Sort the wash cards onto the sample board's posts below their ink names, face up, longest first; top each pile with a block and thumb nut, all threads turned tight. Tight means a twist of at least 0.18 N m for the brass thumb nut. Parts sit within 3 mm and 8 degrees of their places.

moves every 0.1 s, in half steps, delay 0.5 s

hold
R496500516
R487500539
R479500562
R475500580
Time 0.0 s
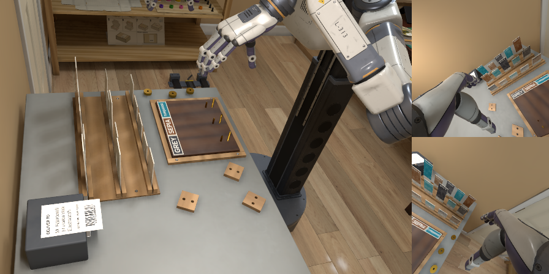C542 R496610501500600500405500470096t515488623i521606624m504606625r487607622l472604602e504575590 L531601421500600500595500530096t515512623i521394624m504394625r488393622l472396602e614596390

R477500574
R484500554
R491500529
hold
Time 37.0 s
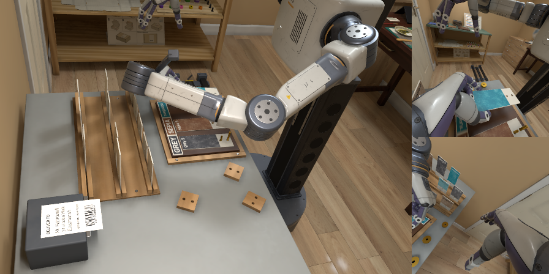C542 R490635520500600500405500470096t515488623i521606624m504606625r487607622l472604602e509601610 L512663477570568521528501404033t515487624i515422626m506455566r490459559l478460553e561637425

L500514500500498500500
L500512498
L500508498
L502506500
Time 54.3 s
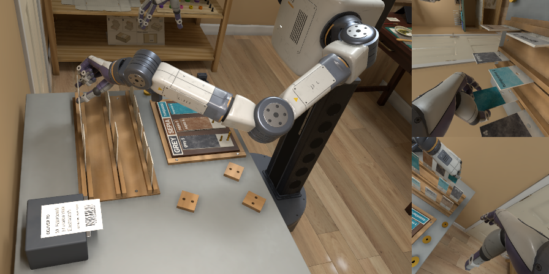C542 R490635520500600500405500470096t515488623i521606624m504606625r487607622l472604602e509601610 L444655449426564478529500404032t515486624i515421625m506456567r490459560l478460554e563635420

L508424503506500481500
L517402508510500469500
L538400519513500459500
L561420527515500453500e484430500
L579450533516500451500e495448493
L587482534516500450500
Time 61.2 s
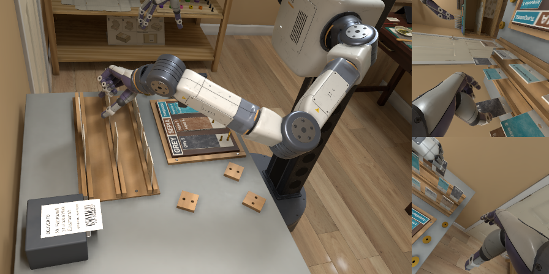C542 R490635520500600500405500470096t515488623i521606624m504606625r487607622l472604602e509601610 L460651434430569479528500404042t515493625i515414625m506457574r490460566l479461560e576635409

L498502500
L488510497
L479518493
L475522493
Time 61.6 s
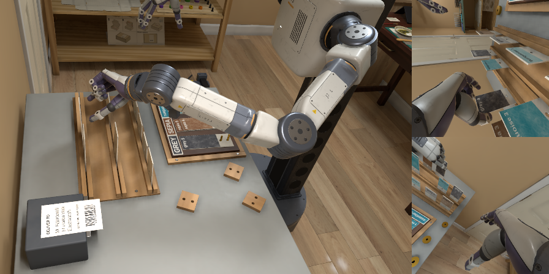C542 R490635520500600500405500470096t515488623i521606624m504606625r487607622l472604602e509601610 L457652432426564478528500404042t515493625i515414625m506457574r490460566l479461560e575636410

L476520495
L483516494
L488510497
L494506497
hold
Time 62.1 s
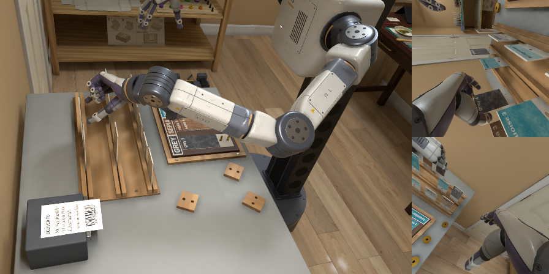C542 R490635520500600500405500470096t515488623i521606624m504606625r487607622l472604602e509601610 L454654431426564478528500404042t515493625i515414625m506457574r490460566l479461560e573637411

hold
hold
Lt500496500i501505500
hold
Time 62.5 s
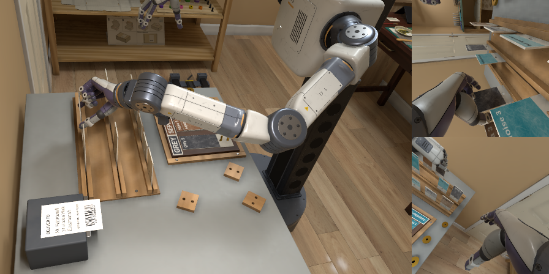C542 R490635520500600500405500470096t515488623i521606624m504606625r487607622l472604602e509601610 L450658430426564478528500404042t515493625i515414625m506457574r490460566l479461560e570637414

Li500505500
Lt500497500i500505500
Lt500497500i500505500
Lt500497500i500505500
Lt500498500i500503500m500500499
Lt500495499i500505499m500500497r500500498l500500498
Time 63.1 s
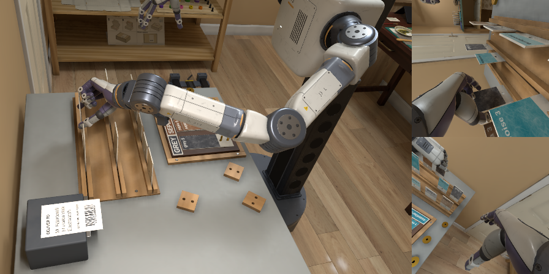C542 R490635520500600500405500470096t515488623i521606624m504606625r487607622l472604602e509601610 L450658430426564478528500404038t515490625i515418625m506457574r490460566l479461560e570637414

L498496500r500500497
L498488500t501493499i501506499m500500497r500500497l501500497
L500482500m500500497r500500497
L502484500m500500497r500500497l501499498
L500490500t500494500m500500497l500500498
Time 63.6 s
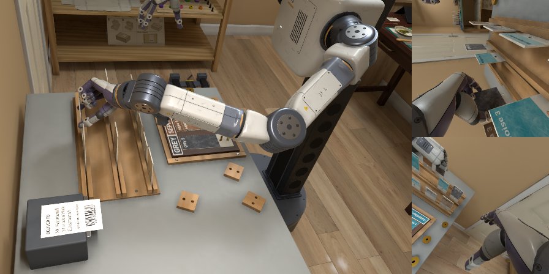C542 R490635520500600500405500470096t515488623i521606624m504606625r487607622l472604602e509601610 L450658430426564478528500404034t515488625i515422626m506456574r490460565l479461559e570637414

hold
Lm500499498r500499499l500499498
hold
hold
